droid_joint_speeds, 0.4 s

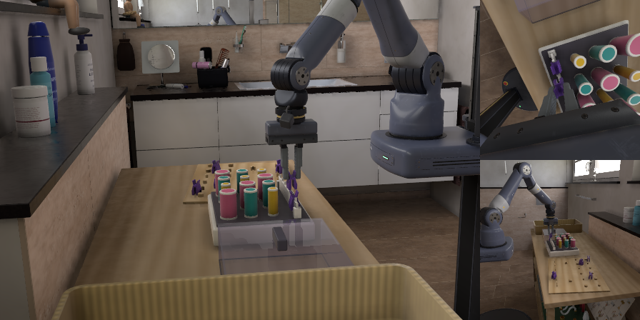R joints -34 47 83 0 50 -57, 463 268 918, 0 0 -100, 100 0 0, 17. Torso joints 555. Base. Camera 703 1532 1256, -9 -97 -23, -99 10 -3

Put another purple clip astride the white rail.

[0.00, 0.08, 0.01, 0.00, -0.09, 0.00, 0.90, 0.000, 0.000, 0.000, 0.000]
